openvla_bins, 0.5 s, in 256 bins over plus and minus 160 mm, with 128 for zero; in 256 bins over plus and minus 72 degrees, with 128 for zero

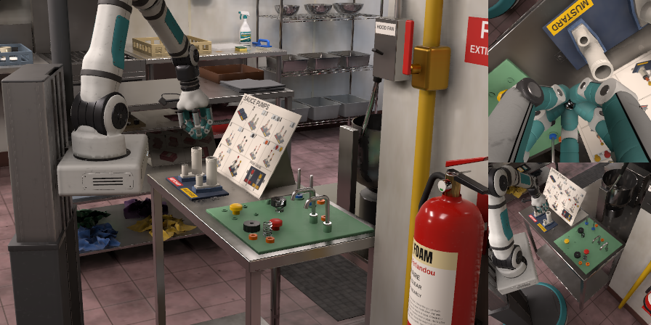R -144 -90 2225, 15 93 34, 89 -27 37, 8, tips 0 -12 145, 12 -4 145, 7 10 145, -7 10 145, -11 -4 146. Base. Camera 756, 0 -96 -28

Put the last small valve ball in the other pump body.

125 195 175 130 129 124 0 128 128 128 127 128 128 128 127 128 128 128 128 129 129 127 128 128 128
